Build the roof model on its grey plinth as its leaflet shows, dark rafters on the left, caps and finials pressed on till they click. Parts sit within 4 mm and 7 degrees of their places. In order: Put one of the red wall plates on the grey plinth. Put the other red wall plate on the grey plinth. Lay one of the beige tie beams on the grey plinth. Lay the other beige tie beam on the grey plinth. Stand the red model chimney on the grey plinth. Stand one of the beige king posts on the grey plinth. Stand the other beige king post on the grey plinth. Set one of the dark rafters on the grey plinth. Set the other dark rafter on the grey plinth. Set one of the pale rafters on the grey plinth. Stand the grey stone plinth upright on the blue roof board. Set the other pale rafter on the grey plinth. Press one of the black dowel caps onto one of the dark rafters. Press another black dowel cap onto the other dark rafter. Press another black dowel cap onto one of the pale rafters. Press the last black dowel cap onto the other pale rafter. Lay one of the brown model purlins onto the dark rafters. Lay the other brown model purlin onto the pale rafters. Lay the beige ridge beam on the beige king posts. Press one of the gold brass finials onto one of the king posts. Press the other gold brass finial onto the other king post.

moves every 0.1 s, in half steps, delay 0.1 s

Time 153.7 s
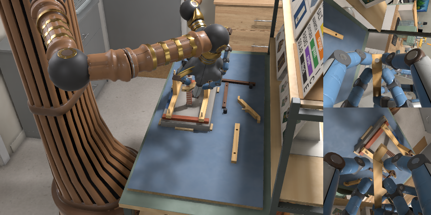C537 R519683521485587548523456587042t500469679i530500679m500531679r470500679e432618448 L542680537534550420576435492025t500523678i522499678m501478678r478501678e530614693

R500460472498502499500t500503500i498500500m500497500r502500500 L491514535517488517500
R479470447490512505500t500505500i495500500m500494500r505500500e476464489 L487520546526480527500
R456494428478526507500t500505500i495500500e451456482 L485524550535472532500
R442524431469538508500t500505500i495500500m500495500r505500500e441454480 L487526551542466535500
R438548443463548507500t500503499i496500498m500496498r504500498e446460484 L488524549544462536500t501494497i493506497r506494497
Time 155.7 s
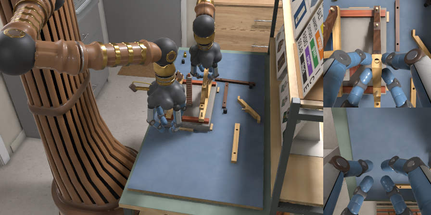C537 R493701487500600500584500554027t500476679i523500679m500523679r477500678e404600441 L534707578508592538584473548025t500522678i522499678m501478678r478501678e528590642

L500504504
L499508508502500501500
L499510508502498501500
L500508506502498501500
L500506506
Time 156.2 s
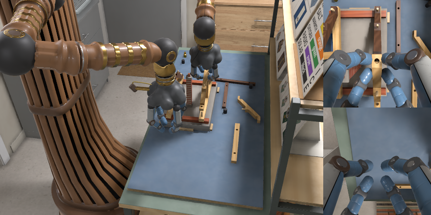C537 R493701487500600500584500554027t500476679i523500679m500523679r477500678e404600441 L534709579507591540583472548025t500522678i522499678m501478678r478501678e528592641

L497504503
L497504501
L497506501
L499506504
L499506504
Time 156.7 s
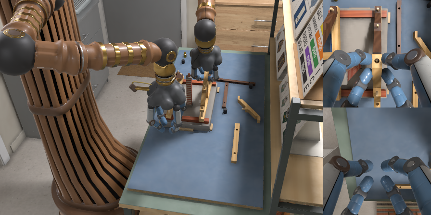C537 R493701487500600500584500554027t500476679i523500679m500523679r477500678e404600441 L534711579507591540583472548025t500522678i522499678m501478678r478501678e529593641

hold
hold
hold
L497500503
L499504504
L499506504
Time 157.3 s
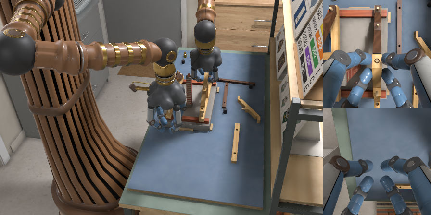C537 R493701487500600500584500554027t500476679i523500679m500523679r477500678e404600441 L534712579507591540583472548025t500522678i522499678m501478678r478501678e529594641

L499504502
L499504502
L499506504
L497506503
L497506503
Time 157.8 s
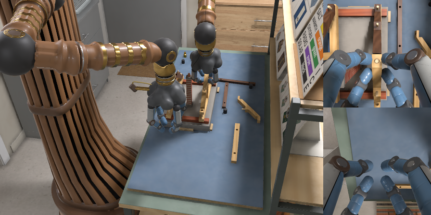C537 R493701487500600500584500554027t500476679i523500679m500523679r477500678e404600441 L534714579507591540583472548025t500522678i522499678m501478678r478501678e529596641

hold
hold
hold
L499510502
L499520502e498516489
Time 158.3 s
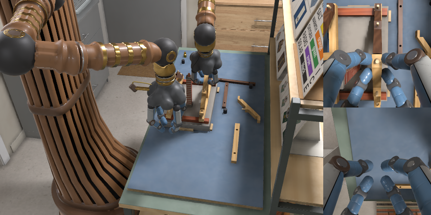C537 R493701487500600500584500554027t500476679i523500679m500523679r477500678e404600441 L534715579507591540583472548025t500522678i522499678m501478678r478501678e529596641

L499518504e498512493
L499510504497500501500t501495498i494504497m496505498r504496498e500506500
Lt500498499i498502499m498502499r501499499e501508503
Lt500501500i501500500m500499500r499500500
Lt500502500m500499500r499500500
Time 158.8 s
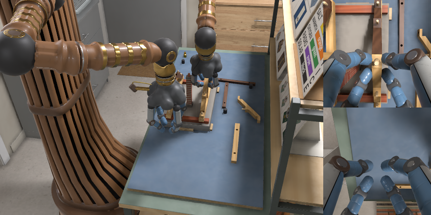C537 R493701487500600500584500554027t500476679i523500679m500523679r477500678e404600441 L534719579506592539584473548026t500523678i523498678m502477678r477501678e529598640

Lt500502500i502501500m499498500r498499500
Lt500503500i503501500m499497500r497499500
L497498501i503501500m499497500r497499500
hold
Lt500501500i502501500
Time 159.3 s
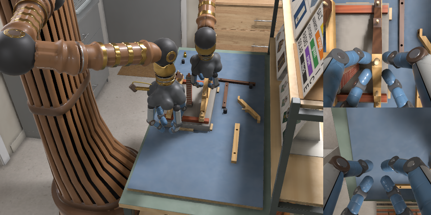C537 R493701487500600500584500554027t500476679i523500679m500523679r477500678e404600441 L534719579506592539583473548034t500527678i527499679m501473678r473500678e529598640

Lt500501500m499499500
Lm499499500r499500500
Lr499500500
Lr499500501
L499494502
L499476497
L503456493t500501500
L533450487494494498500e498478499
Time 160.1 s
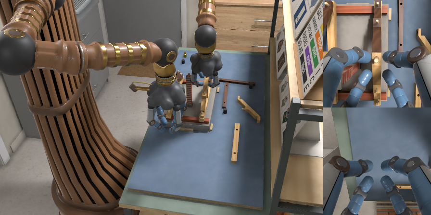C537 R493701487500600500584500554027t500476679i523500679m500523679r477500678e404600441 L535714578507592539583473548036t500528678i528499679m500473678r472500679e529596641

L566460482489486496500e500488504
L594486482482476496500e505512515
L607516489477468493500e509534521
L614548493473464492500i491504497e510554525
L612582497469462491500i479505495e510572531
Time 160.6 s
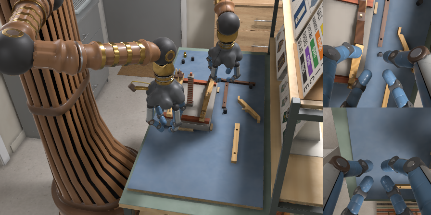C537 R492701488501600500584500554027t500476679i523500679m500523679r477500678e404600441 L557709572501596526568480570037t500528678i543498681m500472678r472500679e530598645

L591618502467460490500i478504496e509588533
L571618503467462490500i479505496e506582536
L544624504471468491500
L524608505477474493500i506498506
L512576507485482494500i515497510
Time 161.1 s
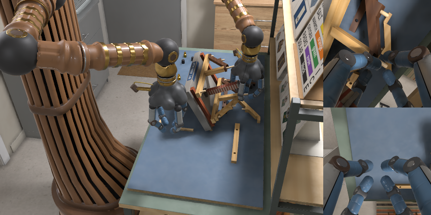C537 R494702487500600500584500554027t500476679i523500679m500523679r477500678e405600441 L575736572498600506543496590037t500529678i508506669m500472678r472500679e531616650

L506548507491492495500i519496511
L495538507i523495512
Li527495513
L489530502497500490500i531495514
Li535495515
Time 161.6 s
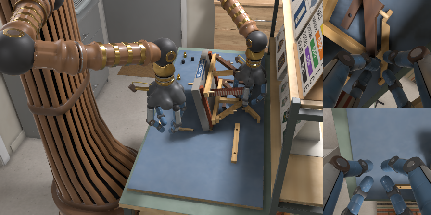C537 R493702487500600500584500554027t500476679i523500679m500523679r477500678e404600441 L578741572495600501537501593037t500528678i513500672m500472678r472500679e529625650

Li536496514
Li535496512
Li537497512
R504498506503494499500t500495500i506500500m500506500r495500500 Li539497512
R524502509510482497500t500489500i511500500m500511500r489500500 Li541497512
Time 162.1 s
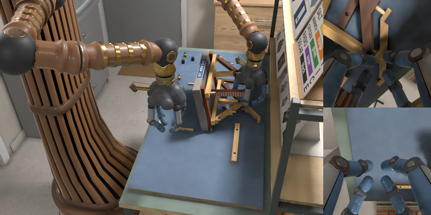C537 R493701488500600501583499555029t500475679i524500679m500524679r476500678e404600441 L579742572496600501537501593037t500528678i518500675m500472678r472500679e530625651

R546506513517468494500t500485500i516500500m500516500r484500500 Li543497512
R559508518523454489500t500483500i518500500m500518500r482500500 Li545497512
R563508519526446486500t500482500i519500500m500519500r481500500e526554504 Li546497512
R561508519529442481500t500482500i519500500m500519500r481500500e524562505 Li547497512e501500498
R558508517528440476500t500487500i515500500m500515500r485500500e521570508 Li547497511
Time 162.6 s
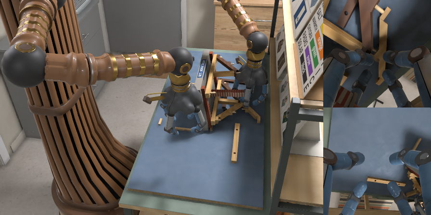C537 R509704492505597524551477583080t500450679i549500678m500549679r451500678e409612441 L580742572496600500537501593037t500528678i522500676m500472678r472500679e530625651

R554508516528442472500e519580511 Li548497511
R553510518526444469500e522582515 Li546498510
R556510517526446465500e525586520 Li547498510
R558510517525448462500e531584525
R557510519524450458500e540584530 Li548498509
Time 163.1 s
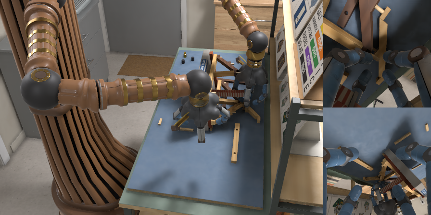C537 R526707497511585552493448585096t500443679i558500678m500558679r442500678e414633446 L580742572496600500537501593037t500529678i525500677m500472678r472500679e530624651

R561512521522452457500e544580536 L474522505
R563512519521456456500e555576542 Li549498509
R558510522517464460500e557562541
R544508519511476470500e550540532
R529504513507488481500t500498500i502500500m500502500r498500500e537520522
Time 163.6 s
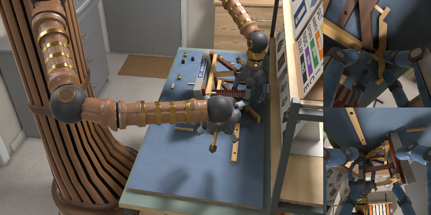C537 R541709502515569571447445564096t500443679i558500678m500558679r442500678e424649453 L580742572496600500537501593037t500529678i527500677m500472678r472500679e530624651

R512498507502496490500e523510513
R499496502t500498500e513502505
hold
hold
hold
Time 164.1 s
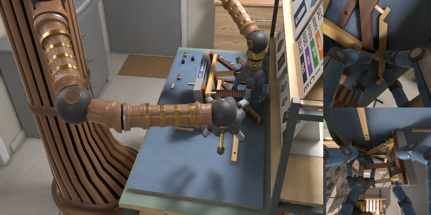C537 R544710503516567573441448562100t500440679i560500678m500560679r440500678e427651456 L580742572496600500537501593037t500529678i526500677m500472678r472500679e530624651

hold
hold
R496496505500500500500 Li547499510
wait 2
R497496503
hold
Li546499510
Lt500496500i512500506m500504500r505500500
L477522504i497500503
L480522503t500496501i495500503r505500500
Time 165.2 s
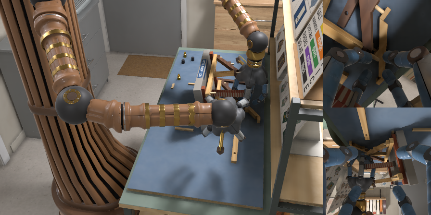C537 R544710503516567573441447562100t500440679i560500678m500560679r440500678e427651456 L579742572496600500537501593033t500527679i524500676m500474679r474500679e530624651

L487522501t500496501i501500503m500504501r505500500
L493518502t500495500i503499504m500504500
L496516500t500498499i505499503m500502499r503500499
L495514502t500495497i500499501m500507496r508500496
Lt500494497i497499499m500508496r510500495
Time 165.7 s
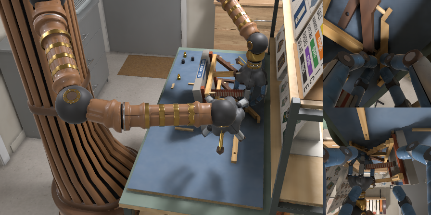C537 R544710503516567573441447562100t500440679i560500678m500560679r440500678e427651456 L579743572495600501537501593021t500520678i514501675m500480678r481500678e529626649

L492512504
hold
hold
L497506501
L500502500t500504503i511499507m500494504r492500504
L502498501i513499508
